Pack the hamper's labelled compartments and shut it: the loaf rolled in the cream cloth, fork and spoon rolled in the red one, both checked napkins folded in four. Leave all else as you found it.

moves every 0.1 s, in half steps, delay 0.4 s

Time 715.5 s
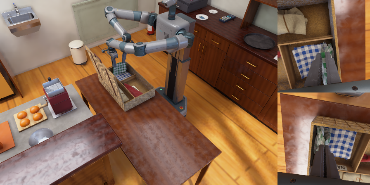C545 R454816666483598488557500418003e425720742 L432816651501600501443500582011e498732599

R510508492e500500483 L508508491
R508508491e500502483 L510508490
R508508491e498510489 L510508490
R510508490e499510484 L508506491
R510508490 L510508492
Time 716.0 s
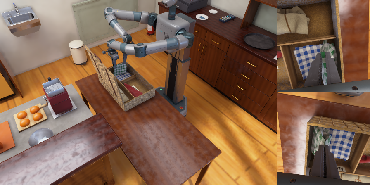C545 R456818665483598488557500418003e425721738 L433818649501600501443500582011e499733597

R508508491 L510506492
R510508492 L510508490
R510508492 L508508491
R510508492 L508508491
R508508491 L510508492
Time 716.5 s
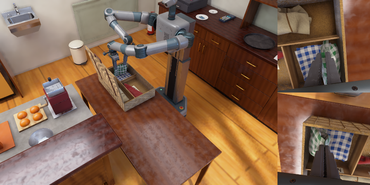C545 R457820663483598488557500418003e425722735 L435820648501600501443500582011e499734595

R508508491 L510508492
R508508491 L510508492
R508508491 L508508491
R510508492 L508508491
R510508492 L510508490
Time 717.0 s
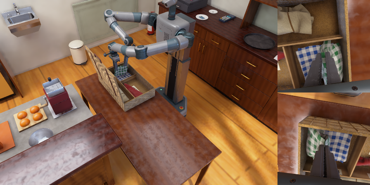C545 R458822661483598488557500418003e425723732 L436822646501600501443500582011e500735593

R508508491 L511508491
R508508491 L511508491
R508508491 L508508491
R508508491 L508508491
R508508491 L508508491
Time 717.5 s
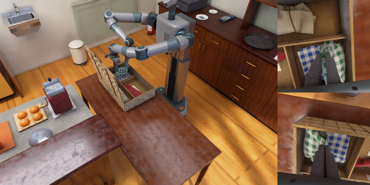C545 R460825659483598488557500418003e425725729 L437825644501600501443500582011e501736591

R508508491 L508508491
R510508492 L508508491
R510508492 L508508491
R508508491 L510506492501500498500
R508508491 L510506492
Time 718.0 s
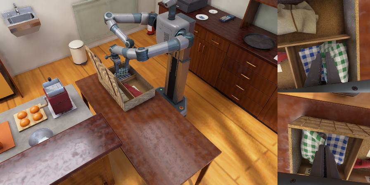C545 R461827657483598488557500418003e425727726 L439827642501600501443500582011e502737589

R508508491501500498500 L508508491
R508508491 L508508491
R510508490 L508508491
R510508490 L508508491
R508508491 L510508490
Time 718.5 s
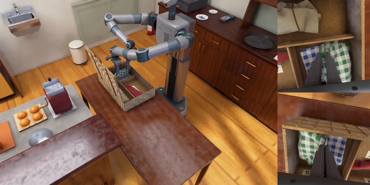C545 R462829656483598488557500418003e425729723 L440829641502600501443500582011e503739588

R510508492 L511508491
R510508492 L510508492
R510508492 L508508491
R508508491 L508508491
R508508491 L510508490
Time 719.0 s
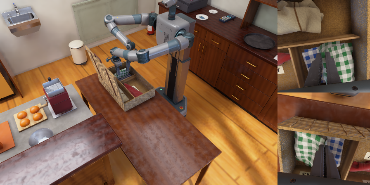C545 R463831654483598489557500418003e425731720 L441831639502600501443500582011e504740586

R508508491 L510508490
R508508491 L510508490
R508508491e501506481 L508508491
R510508490e504506483 L508508491
R510508490e501506484 L508508491
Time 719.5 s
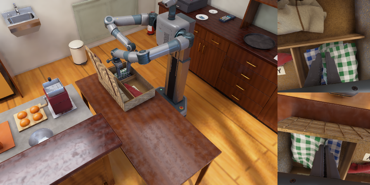C545 R465833652484598489557500418003e425733718 L443833637502600501443500582011e505741584

R510510492e502508487 L510508492
R508508491 L508506491
R508508491 L510508492
R508508491 L510508490
R508508491 L510508490
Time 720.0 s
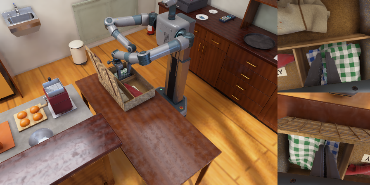C545 R466836650483598489557500418003e426735714 L444836635502600501443500582011e506742582

R510508492 L510508490
R510508490 L510508492501500498500
R510508490 L510508492
R508508491 L508508491
R508508491501500498500 L508508491
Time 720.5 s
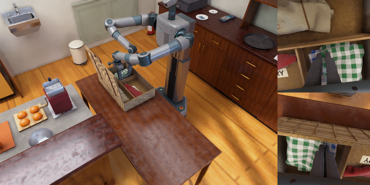C545 R467838648484598489557500418003e426736712 L445838633502600501443500582011e507743581

R508508491 L508506491
R508508491 L510506490
R510508492 L510506490
R510506492 L510508490
R510506490 L508508491
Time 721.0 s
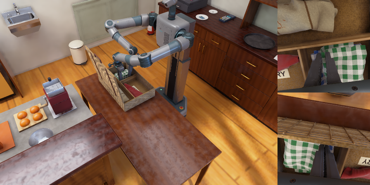C545 R469840646484598489557500418003e427738709 L447840631503600502443500582011e508745579

R508504491 L507506493
hold
R504500498
hold
hold
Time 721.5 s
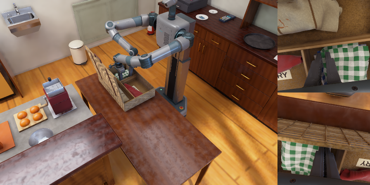C545 R470842644484598489557500418003e427740707 L448842629503600502443500582011e509745577

hold
hold
L502498501
hold
hold
R503500499 L503500499
R504504498 L504502498
R505506496 L505504496
R506506495 L506504495
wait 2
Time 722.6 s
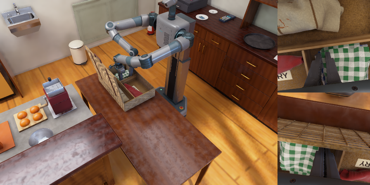C545 R471842644484598489557500418003e428741706 L448842629503600502443500582011e509746577

L504500501
hold
hold
hold
hold
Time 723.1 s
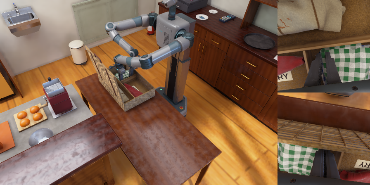C545 R471843643484598489557500418003e428742705 L449843628503600502443500582011e510746577

R502498501500500500519 L503498499500500500513
R503498499
hold
L503498499
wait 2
R504490501 L503488499
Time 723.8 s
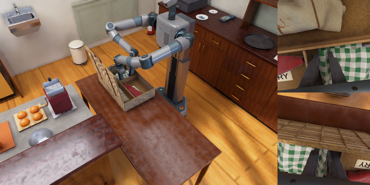C545 R471844643484598489557500418022e428742705 L449844628503600502443500582024e510747577

R504480501 L504478501
R504466501 L504466501
R504458501e499464497 L504456501
R506452502e502462501 L504452501e502474494
R506450502e499460502 L506450502e501470496
R503448502 L506448502
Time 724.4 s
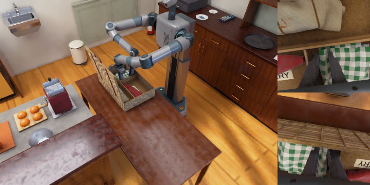C545 R471842643485598489557500418022e428741705 L449842628503600502443500582024e510746576

R505450503 L505450503
R505450503 L504450505
R503450502 L502450504
R502450504 L505450503
R502452504 L503452502
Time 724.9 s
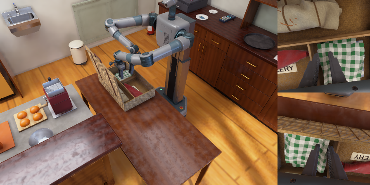C545 R472832643484598489557500418022e428733705 L450832628503600502443500582024e510739575

R502460504 L502458504
R502470504 L503468502
R503482502 L503480502
hold
hold
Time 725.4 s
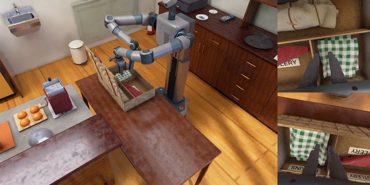C545 R472821644484598489557500418022e428726707 L450822629503600502443500582024e511733574

R503498499
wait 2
R504508498498500499500
R504520498498500496500
R507534497496498492500e493532517
R505544496492498490500e494536520
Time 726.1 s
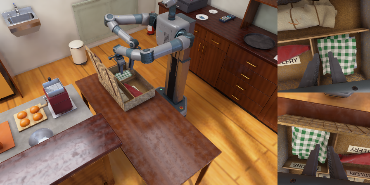C545 R472819644485598489557500418022e428723708 L450818629503600502443500582024e511731574

R505550496492498490500e491542523
R505552496492498490500
R507554497492498490500
R505552496494498491500
R502542497495500494500
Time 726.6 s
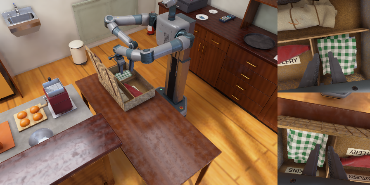C545 R473825644489598486557495418022e427728710 L450818629503600502443500582024e511731574

R501532498495500497500
R504518501497500498500
hold
hold
hold
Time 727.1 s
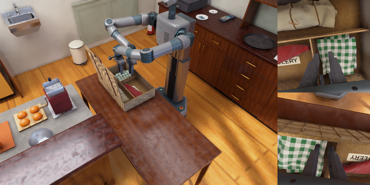C545 R473835643495598482558488419022e426737715 L450819629503600502443500582024e511730574

hold
R504502498
R502506497
R503510495
R505512496
R505512496
R504512498
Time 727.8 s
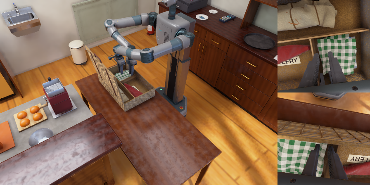C545 R473837643496598481558486419022e426740716 L450819629503600502443500582024e511730574

R501512498
R503512499
R503512499
R503512499
R500514500
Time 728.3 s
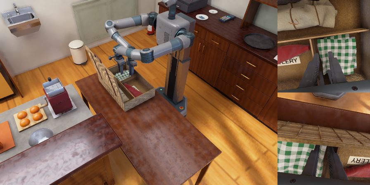C545 R473840642497598481558486419022e426742715 L450819629503600502443500582024e511730574

R500512500
R500510500
R501506498
R503504499
hold
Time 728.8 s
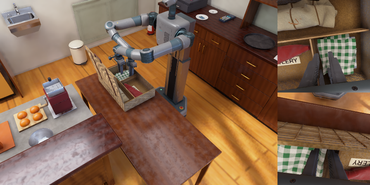C545 R473843642497598481558486419022e426745715 L450819629503600502443500582024e511730574

hold
hold
R502498501500500500492
R502498501500500500490
R502498501500500500493
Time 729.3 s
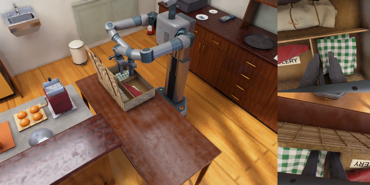C545 R473845642496598481558486419022e426746715 L450819629503600502443500582024e511730574

R502498501500500500494
hold
hold
hold
hold
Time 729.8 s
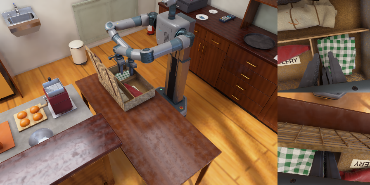C545 R473845642497598481558486419004e426746715 L450819629503600502443500582024e511730574

hold
R502494501502500501500
R499488502
R498478503503500502500
R495472504
R494470505502500504495e499468494
R493470507504500505500e497468498
R493470507
R492470509505502503500
